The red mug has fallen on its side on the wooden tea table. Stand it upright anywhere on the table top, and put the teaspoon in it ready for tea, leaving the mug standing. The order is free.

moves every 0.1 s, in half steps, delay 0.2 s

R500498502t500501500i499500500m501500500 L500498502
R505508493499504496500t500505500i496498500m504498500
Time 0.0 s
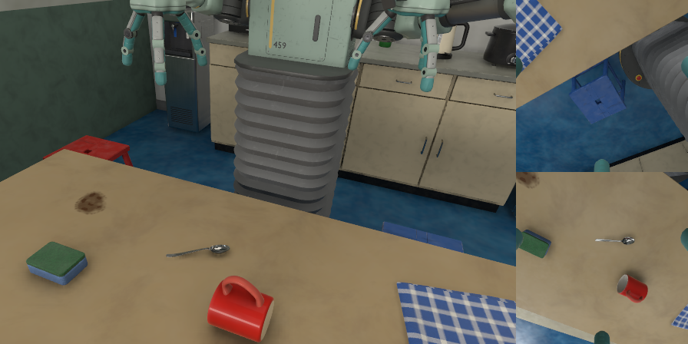C531 R458543412500600500594500465142t500418647i571541647m429541647e415499466 L564538405500600500406500534142t500582647i571459647m429459647e630503411

R510526480496510491500
R519550462495518483500t500504500i496498500m504498500 L499498504
R527568448493524475500t500503500i497498500m503498500
R531578439492528471500t500503500i497498500m503498500
R533582437492530469500t500501501i497498501m503498501
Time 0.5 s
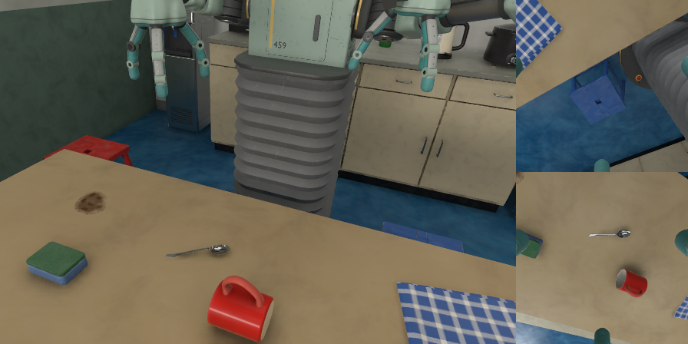C531 R460549407507600498591493458136t500424647i566538647m434538647e415504464 L565538405500600500406500534142t500582647i571459647m429459647e630503412

R534582434490530469500t500509502i487493503m513493503
R534582434490530469500t500502501i497498501m503498501
R534582436490530469500t500508501i490494501m510494501
R534584436490530469500t500499499i502501499m498501499
R534584434490530469500t500496498i507504498m493504498
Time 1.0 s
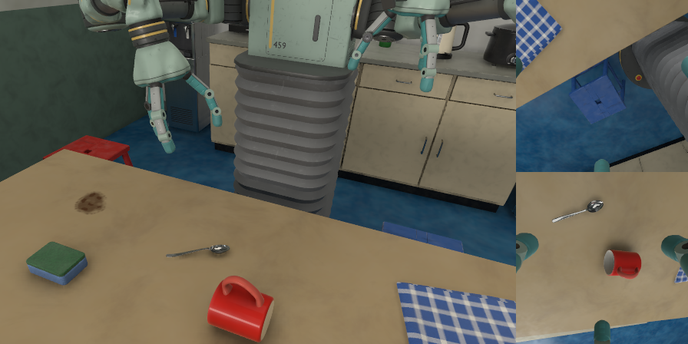C531 R469569391529595488574469440119t500430648i557533649m443533649e416526458 L564538405500600500406500534142t500582647i571459647m429459647e630503411

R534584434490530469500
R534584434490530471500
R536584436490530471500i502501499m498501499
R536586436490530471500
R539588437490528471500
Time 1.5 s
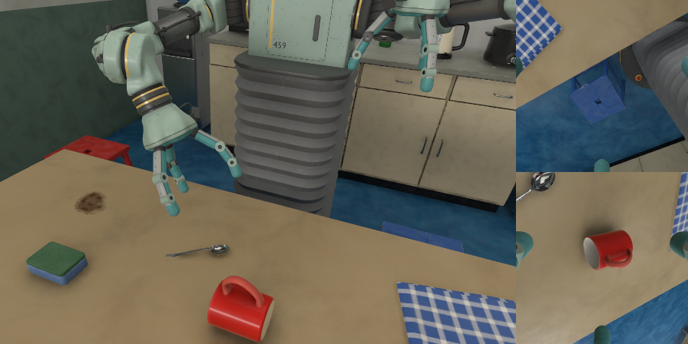C531 R478589375546584473548450427130t500427647i563537647m437537647e423548456 L564538405500600500406500534142t500582647i571459647m429459647e630503412

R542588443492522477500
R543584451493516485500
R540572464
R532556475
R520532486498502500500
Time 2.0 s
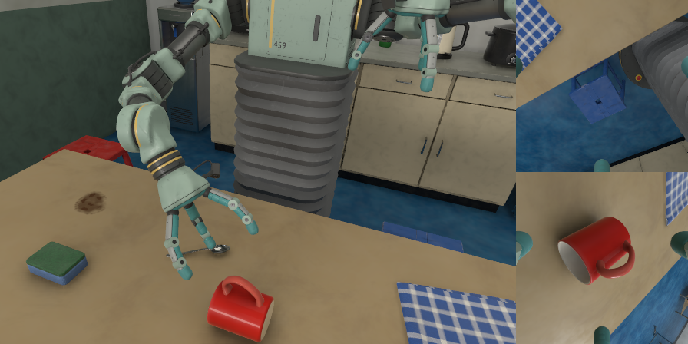C531 R487609361555573460524440424131t500426646i563537647m437537647e437566454 L564538405500600500406500534142t500582647i571459647m429459647e630503412

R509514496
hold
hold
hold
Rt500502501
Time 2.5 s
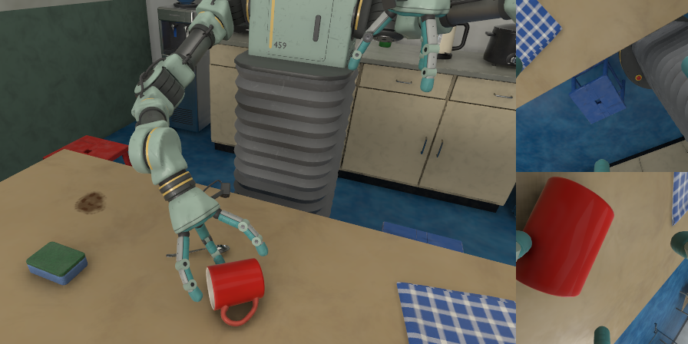C531 R491616358555573459523440424131t500426646i563537647m437537647e444569452 L565538405500600500406500534142t500582647i571459647m429459647e630503411

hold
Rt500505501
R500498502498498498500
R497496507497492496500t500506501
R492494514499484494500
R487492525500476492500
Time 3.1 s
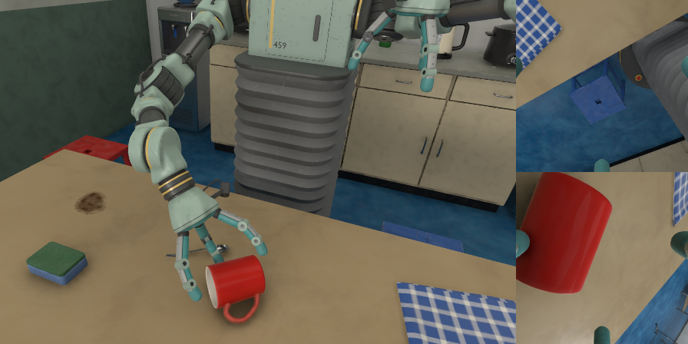C531 R491616358554573459524440424132t500424646i563537647m437537647e444569451 L565538405500600500406500534142t500582647i571459647m429459647e630503411

R484492532500470490500t500500501
R483492536500466488500t500498500
R483490536500464488500
R483490536500464488500
R486490533502466489500
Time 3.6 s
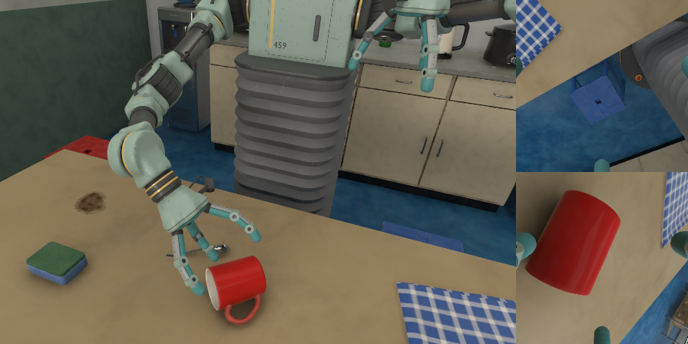C531 R488615363566569471534438429129t500428647i563537647m437537647e443567451 L565538405500600500406500534142t500582647i571459647m429459647e630503411

R489490527500474492500
R494492522501480494500
R495494515
hold
hold
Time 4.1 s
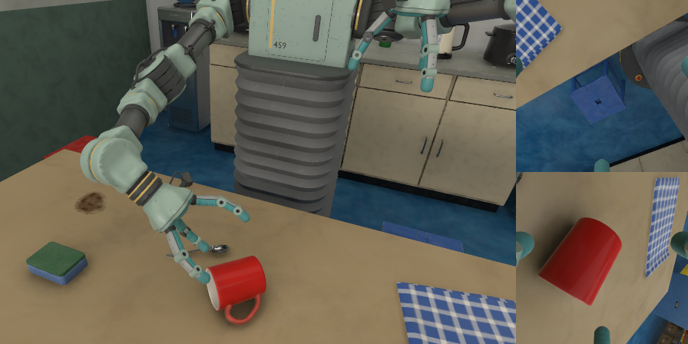C531 R485614369576564488544435438130t500427647i563537647m437537647e447561446 L565538405500600500406500534142t500582647i571459647m429459647e630503412

hold
R502496508
hold
hold
L498502502
R499494506e498508500 L498508502e498512498
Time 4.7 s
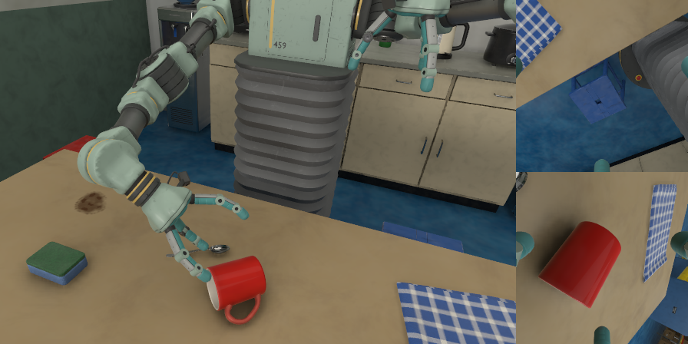C531 R485613370577563490545435439130t500427647i563537647m437537647e448560445 L565538405500600500406500534142t500582647i571459647m429459647e630503411

Re490516502 L498514502e498520498
Re486522503 L499520504e498526498
Re488520502 L499524504e496528499
Re488522502 L499530504e498534498
Re486526501 L498536502e497540496
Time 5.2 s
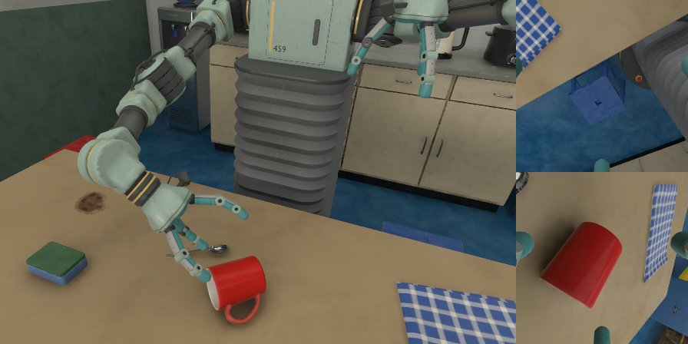C531 R485614370577564490545435439130t500427647i563537647m437537647e446563446 L565541405500600500406500534142t500582647i571459647m429459647e630506412

Re486528501 L498540502e497544496
Re488528500 L498542502e495546497
Re489528498 L499544504e498546498
Re489528498 L499546504e498548498
Re491528498 L499546504e498550498
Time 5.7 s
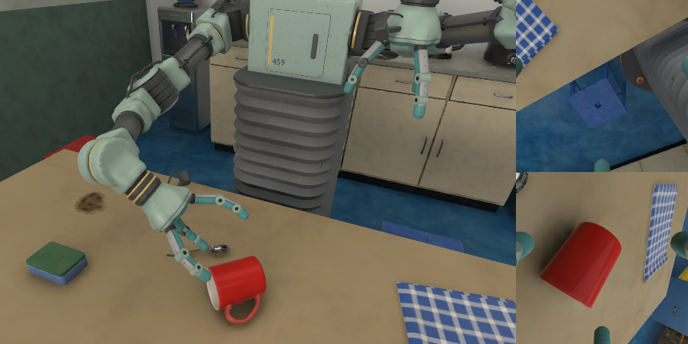C531 R485613370576564490545435439130t500427647i563537647m437537647e441569447 L565550405500600500406500534142t500582647i571459647m429459647e630515412

Re491528496 L498546502e495552497
Re495526495 L498544502e495550497
Re495524495 L498544502e497550496
Re497522494 L499542504e498546498
Re497520494 L499540504e498542498
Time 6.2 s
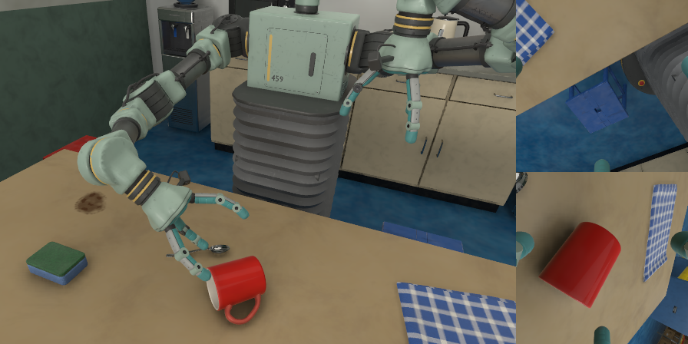C531 R485613370576564489545435439130t500427647i563537647m437537647e437576447 L564562405500600500406500534142t500582647i571459647m429459647e630526411

Re499518494 L499536504e498538498
Re501516496 L498532502e497536496
R499498504e503514495 L498526502e497530496
Re503510495 L498520502e497524496
L500516502e498518498
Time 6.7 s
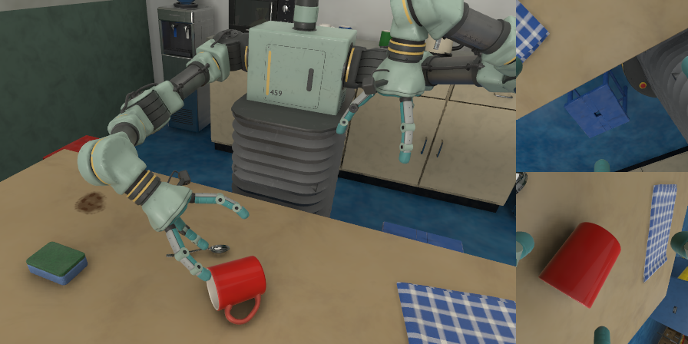C531 R485613370577563490545435439130t500427647i563537647m437537647e435582447 L564572405500600500406500534142t500582647i571459647m429459647e630536412

R501498504 L500510502e498514498
hold
hold
hold
hold
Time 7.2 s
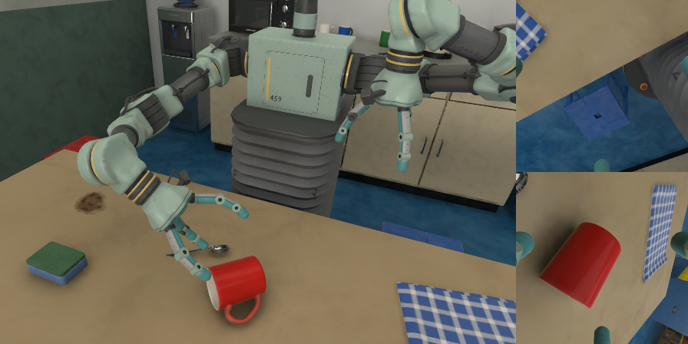C531 R485613370577563490545435439130t500427647i563537647m437537647e435584447 L565575405500600500406500534142t500582647i571459647m429459647e630540412

hold
L499498504
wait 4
L498498502
hold
R502500502 Lt500499500i499501500m501501500
R511514494498498500500 Lt500495502i493504503m507504503
R522526486496496501500 Lt500496500i496502500m504502500
R527536481496496501500 Lt500495501i494503502m506503502
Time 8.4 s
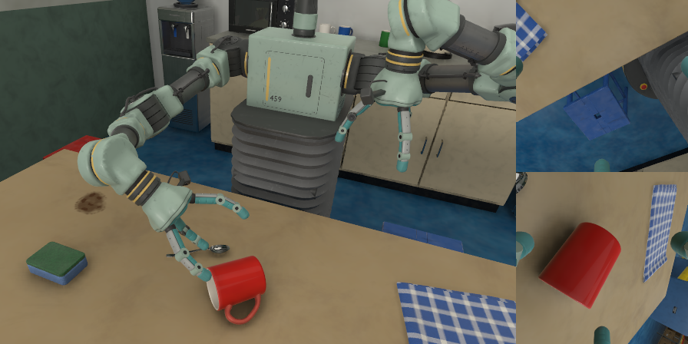C531 R486614370577563490545435439130t500427647i563537647m437537647e435584447 L564575405500600500406500534142t500581647i570460647m430460647e630540412

R529538480496496501500t500501500i499500500m501499500 Lt500489503i486508504m514508504
R525534481496496501500t500505500i494497501m506497501 Lt500498499i498501499m502501499
R522528486t500504500i497498500m503498500 Lt500500498m498499497
R513518491498498500500t500505501i493496502m507496502 Lt500502497m495497496
R506510499t500511501i485491502m515491502 Lt500498499i501500498m500500498
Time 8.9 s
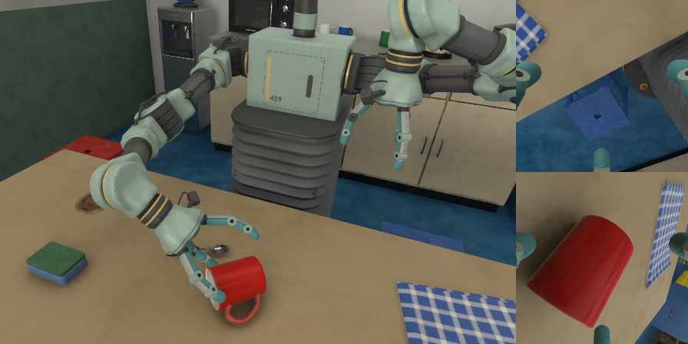C531 R492622365577563491548434442124t500430647i561535647m439535647e445584442 L565575405500600500406500534124t500572648i559466649m441466649e630540412

R502506502t500501499i498499499m502499499 Lt500495500i498501499m503502500
R500506502t500500499i501500498m500500498 Lt500493500i497502499m504503500
R500506502t500498499i503502498m497502498 Lt500495500i496502500m504503500
R502506502t500502500i498499499m502499499 Li496502500m504502500
R503506504t500505500 Lt500499500i495503500m504502500
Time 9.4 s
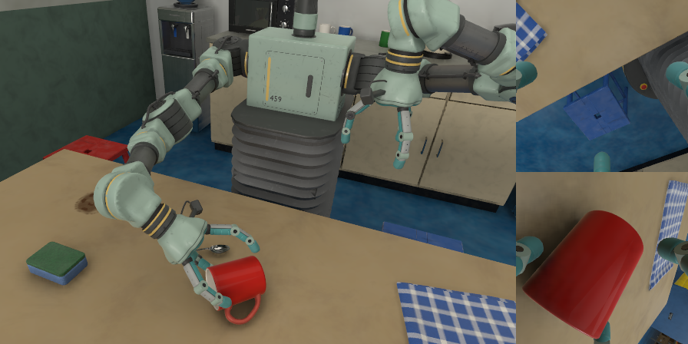C531 R493625363577563491548434443111t500435647i555531647m446531647e450583439 L564575405500600500406500534122t500568647i560465647m440466647e630540411

R503506504t500508500i492495500m508495500 Lt500497500m505502500
R501506504t500516500i481489500m519489500 Li496503500m504502500
R501506504t500502500i498499500m502499500 Lt500497500i497502500m503502500
Rt500496500 Lt500497500
Rt500497500i507504500m493503500 Lt500497500
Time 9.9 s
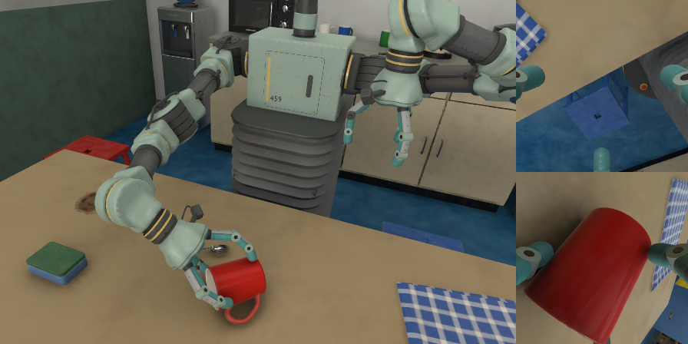C531 R493628362577563491548434443086t500446647i543525647m457525647e453583438 L565575405500600500406500534110t500564646i554469646m446469647e630540412

Li495503500m505503500
Rt500503500i496498500m504497500 Lt500494500i489506500m511506500
Rt500505500i496498500m504498500 Lt500499500i497501500m503501500
Ri496498500m504498500 Li503498500m497498500
Ri496497500m504498500
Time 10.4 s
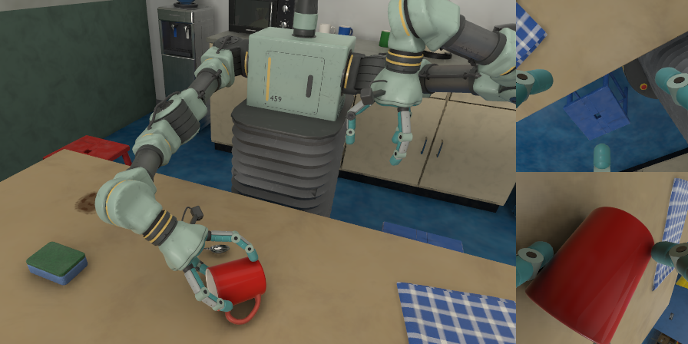C531 R493628362577564491548434443093t500445647i547528647m453527647e455582438 L565575405500600500406500534095t500558646i547473646m454473647e630540411

Rt500498500i500499500m504498500 Lm496498500
Rm504498500 Li502499500
Rt500505499i493496499m506496499
Rt500516498i480489497m518489496
Rt500525496i469482492m529483491
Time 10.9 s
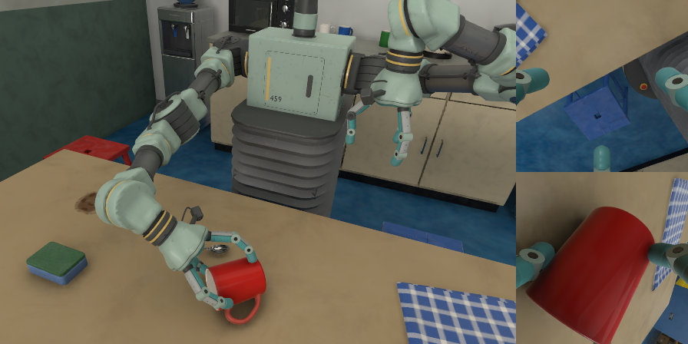C531 R493628362577563491548434443089t500445647i546526647m457525647e455583438 L565575405500600500406500534103t500560646i551470647m449470647e630540411

Rt500526495i469480491m531482490
Rt500526495i473480492m528481491
Ri475481492m525479491
hold
Ri476480492m523477491
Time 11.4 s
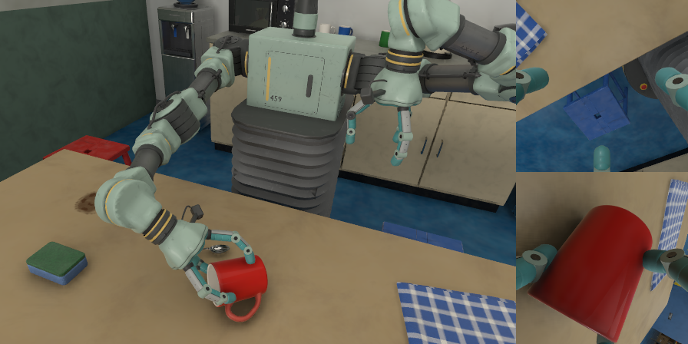C531 R493627362578563491548433443079t500449646i539525646m464526646e455582438 L565575405500600500406500534103t500560646i552470647m449470647e630540411

hold
hold
Ri477480492m523476491
hold
L499496504
Rt500525496i478480493m522476491 L497496505
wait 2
Ri479479493m521476491
hold
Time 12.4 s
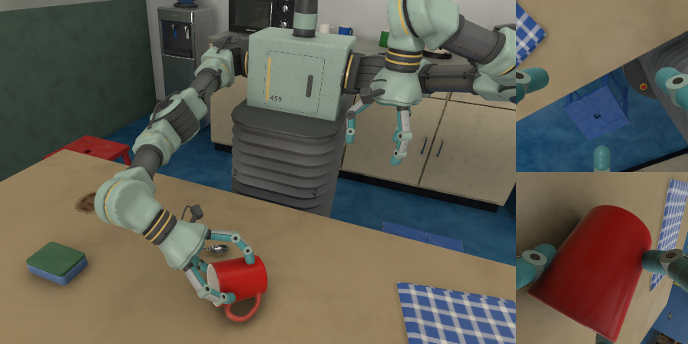C531 R493627362578562491547433443079t500448646i538525646m463525646e455582438 L564575405500600500406500534103t500560646i552470647m449470647e630540411

Lt500498500i499501500m501500500
R499490504497500507500i481479494m521476492 Lt500496500i497502500m503502500
R499468504496498513500 Lt500492500i492505500m508505500
R499446506494496520500 Lt500499500i498501500m502501500
R501432506490494524500i485484494m520475491 L499496504t500492500i489506500m511506500
R503438507489492527500i490489496m520474491 Lt500501500i498501500m502501500
R508456509488492531500 Lt500499500i498501500
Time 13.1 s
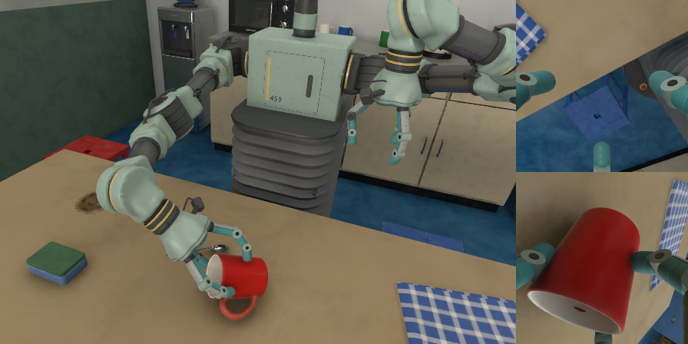C531 R493622362572568491554436445073t500446646i532517645m463523646e451581438 L564575405500600500406500534093t500555647i547473647m454473647e630540411

R508478509486490535500 Lt500497500i499500500m500500499
R508490509486490535500i492490497m520474491 Li495503500m505503500
R508496509486490535500 Lt500497500i497502500m503502500
R508498509486490535500 Lt500497500i496502500m504503500
R508498509487490537500i493491497m520473490 Lt500489499i488507498m512507498
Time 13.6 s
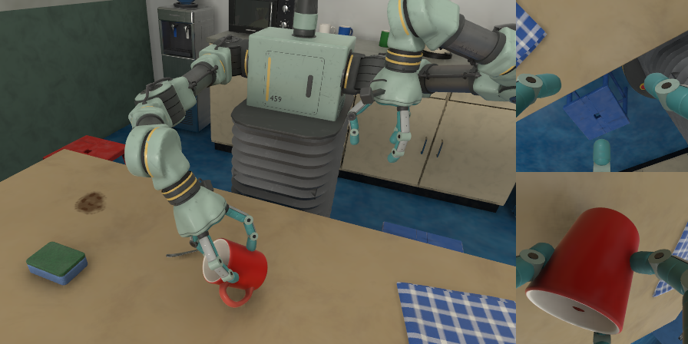C531 R494616363553584488573448455073t500446646i532517645m462522646e447574439 L564575405500600500406500534080t500549647i541476647m459476646e630540411

R508498509487490537500 Lt500496500i497502498m503502498
R510498508486490535500 Lt500495497i498501497m502501497
R509498506486490535500i494491498 Lt500497500i498501499m502501499
R507498507489490537500 Lt500490498i489507496m511506496
R508498509487490537500 Lt500496495i498501495m502501495
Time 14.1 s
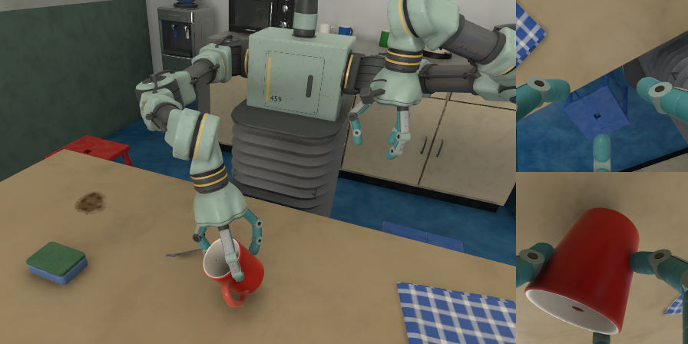C531 R496617364528594481588467467074t500446646i532517645m462521646e448569438 L564575405500600500406500534066t500542645i535480644m465480644e630540411

R508500509487490537500 Lt500499494i500500494m500500494
R510500508486490535500t499528495i495491498m521474490 Lt500501495i503498495m497499495
R510500508488490535500 Lt500498495i499500495m501501495
R507500507488490533500 Li498501495m502501495
R505500507489492529500 Lt500498497
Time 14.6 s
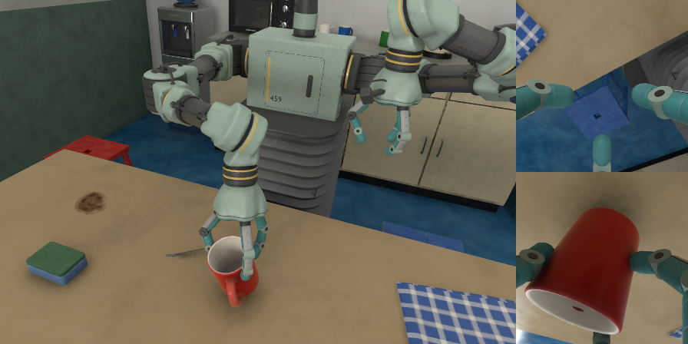C531 R497618365501596473597492476074t500446646i532517645m462521646e452563437 L564575405500600500406500534055t500537639i530482637m470483637e630540411

R503498506492494522500t499528495i496491498 Lt500498497
R501496506495498515500 Lt500498500i498502499m502501499
Lt500497501i494504498m506503498
Lt500499499i501500500m500500501
Rt499528495i497491498m522474489 Lt500500498i502499501m498499501
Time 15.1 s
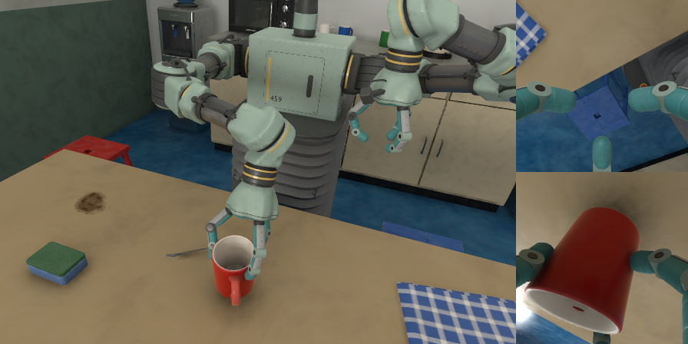C531 R498619365485593466598509481074t500445646i533517645m462521646e457559435 L564575405500600500406500534048t500533635i527484633m472484633e630540411

Li503498501
hold
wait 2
R499494506t499528495i497492498
hold
hold
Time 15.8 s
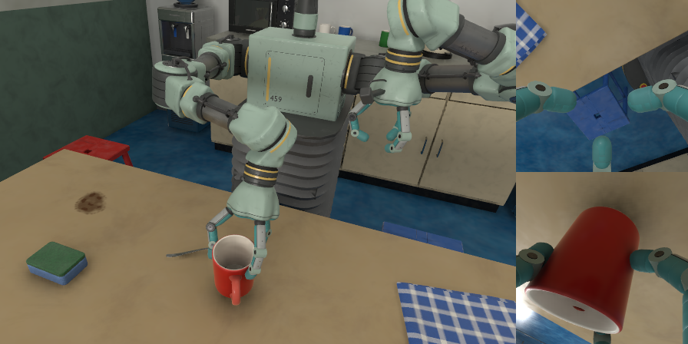C531 R498618365484593466598510481074t500445646i533516645m463522646e457559435 L564575405500600500406500534049t500532634i528484633m472484633e630540411

R499494504
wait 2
R499502504492500502500
R499508506484500501500
R500514510480500500500
R500514510478498500500
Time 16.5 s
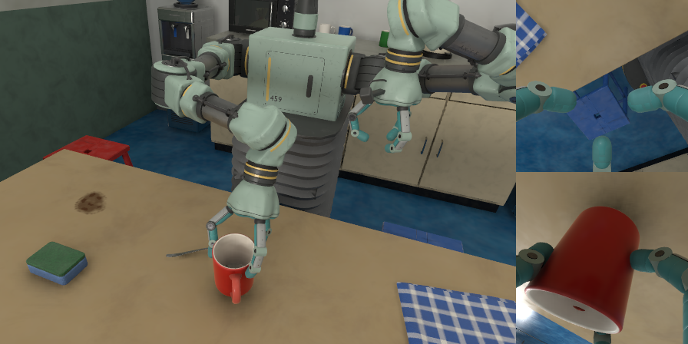C531 R498618366484592465598510481074t500445646i534516645m463522646e456559435 L564575405500600500406500534049t500532634i528484633m472484633e630540411

R500516508484500499500
R501514506490500500500
R499514504
R498514502t499522497i497495499m519483493
R498510502t500507500i499498500m506493499
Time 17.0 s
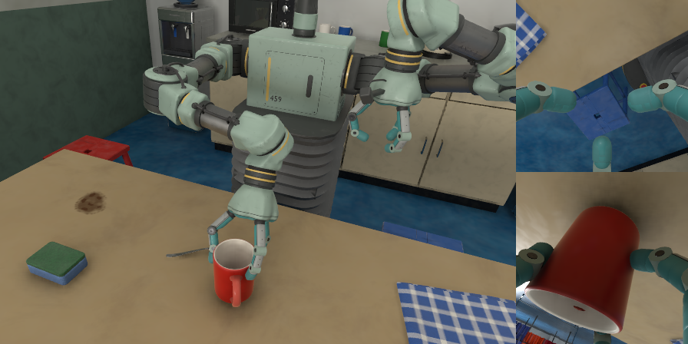C531 R498622366484586452598507480074t500445646i534516645m463522646e451564437 L564575405500600500406500534049t500532634i528484633m472484633e630540411

R498502502498500500500t500499500i501500500m499500500
Rt500498500i501501500m497500500
Rt500497500i503502500m496501500
Rt500497500i504502500m496501500
Rt500489500i519512501m485507501
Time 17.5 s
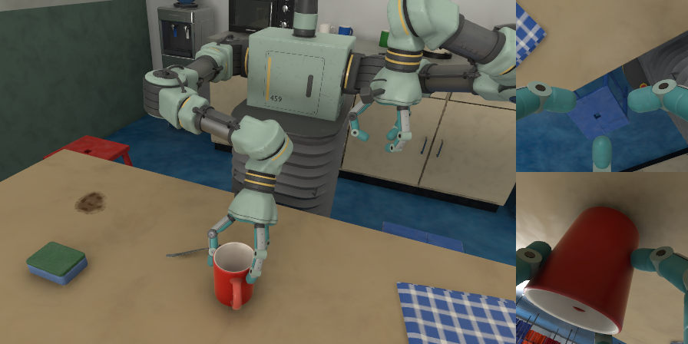C531 R498625367484586451598507480077t500443646i535516645m463523646e451565437 L564575405500600500406500534049t500532634i528484633m472484633e630540411

Rt500491500i517512501m486507501
Rt500496500i513511500
Rt500503500i505505500
Rt500505500
hold
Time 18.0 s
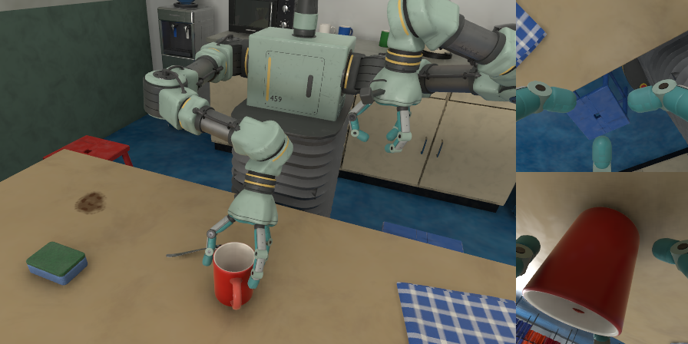C531 R498625367484586451598507480108t500433646i552528647m448530647e451565437 L564575405500600500406500534049t500532634i528484633m472484633e630540411

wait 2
R498470502t500496500i503503500m496503500
R498440502t500492500i507505500m492505500 L494498503t500496499i497502499m504502499
R498406502 L475506499t500488499i490506499m510506499
R496394509502500500500 L450518495
R476404533506500499500 L421530491t500493500i491505500m509505500
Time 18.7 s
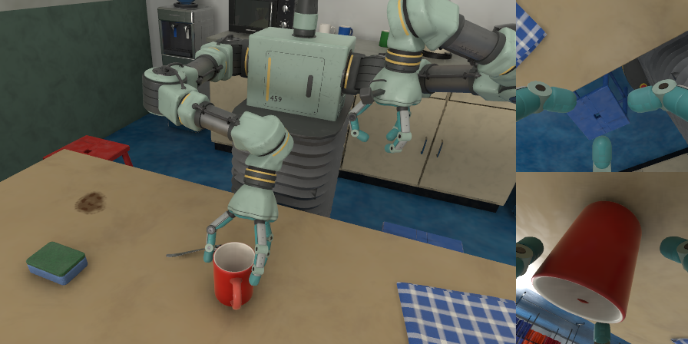C531 R498620366484586451598507480115t500434646i557533647m443533647e451562437 L564575405500600500406500534048t500532633i528484633m472484633e630540411

R451430562510500498500 L402538486t500496500i496502500m504502500
R429460585513500495500 L389542487t500497500i497502500m503502500
R423478596515500495500 L385544486i498501500m502501500
R420486601515500495500 L386544488t500501499i497502499m503502499
R422490603516500497500 L387544485t500498498i494503497m506504497
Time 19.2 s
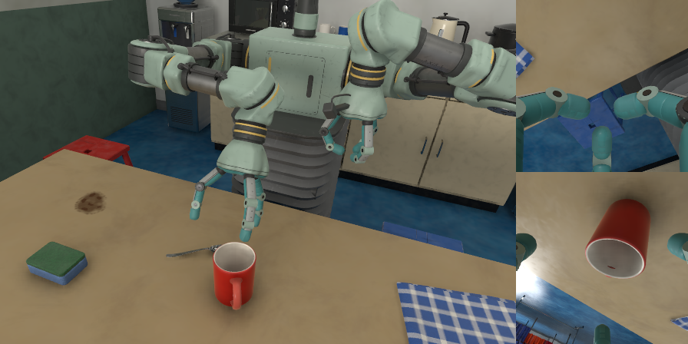C531 R491602376485588455598507480125t500430646i561535647m439535647e441549442 L547582402500600501406500534023t500520633i517490633m483490633e614542402

R420490601516500497500 L387544485t500499500i500500501m501500500
R422490601518500497500 L387544485i501499501m499499501
R420490601517500495500 L387546485e388534489
R420490601517500495500 L387546485e387538495
R420490601516500497500 L387546485
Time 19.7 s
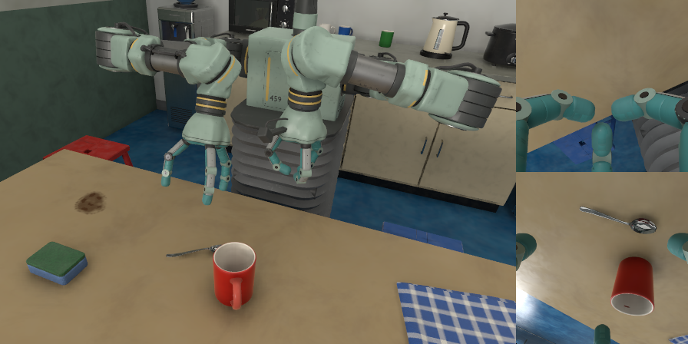C531 R472600399488593466598506481125t500430646i561535647m439535647e420546457 L520593398500600501406500534018t500518632i514492632m486492632e589548396

R424488600516500497500 L389544485
R427490596516500497500 L389544485
R432490589516500497500 L389544485
R445492572514500497500 L389544485
R462492554510502498500 L391544482
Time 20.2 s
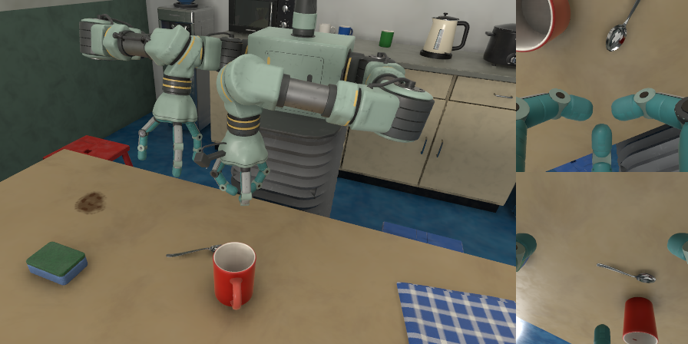C531 R454598422491597478598505482125t500430646i561535647m439535647e403546477 L493605394501600501406500534019t500518632i515491633m485491633e563554397

R481494530 L395552484
R494496513 L403560484
L424574488
L447582492
L475576495
